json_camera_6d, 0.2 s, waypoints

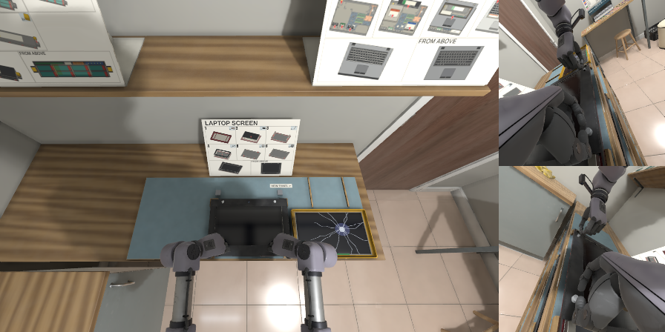R 116 347 791, -5 43 90, -95 -30 9, 2, tips 16 32 109, 22 55 110, 5 43 74, -11 40 66, -27 37 60. L -121 347 790, 5 44 90, -95 30 -9, 2, tips 16 -32 108, 21 -54 110, 5 -43 74, -11 -40 66, -27 -38 59. Base. Head 0 64. Camera 917, 0 -43 -90
{"right": {"position": [0.116, 0.347, 0.791], "rotation": [-0.312, 0.849, -0.427, -0.949, -0.303, 0.091], "gripper": 0.002, "thumb": [0.016, 0.032, 0.109], "index": [0.022, 0.055, 0.110], "middle": [0.005, 0.043, 0.074], "ring": [-0.011, 0.040, 0.066], "little": [-0.027, 0.037, 0.060]}, "left": {"position": [-0.121, 0.347, 0.790], "rotation": [0.309, 0.848, -0.431, -0.950, 0.300, -0.091], "gripper": 0.002, "thumb": [0.016, -0.032, 0.108], "index": [0.021, -0.054, 0.110], "middle": [0.005, -0.043, 0.074], "ring": [-0.011, -0.040, 0.066], "little": [-0.027, -0.038, 0.059]}, "base": [0.000, 0.000, 0.000], "head": [0.001, 1.121]}

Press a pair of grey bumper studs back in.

{"right": {"position": [0.116, 0.350, 0.800], "rotation": [-0.313, 0.849, -0.426, -0.948, -0.304, 0.091], "gripper": 0.000, "thumb": [0.016, 0.036, 0.109], "index": [0.022, 0.050, 0.110], "middle": [0.005, 0.043, 0.075], "ring": [-0.011, 0.040, 0.067], "little": [-0.027, 0.037, 0.060]}, "left": {"position": [-0.121, 0.352, 0.799], "rotation": [0.310, 0.848, -0.430, -0.949, 0.300, -0.091], "gripper": 0.000, "thumb": [0.016, -0.036, 0.108], "index": [0.022, -0.051, 0.110], "middle": [0.005, -0.043, 0.074], "ring": [-0.011, -0.040, 0.066], "little": [-0.027, -0.038, 0.059]}, "base": [0.000, 0.000, 0.000], "head": [0.001, 1.121]}
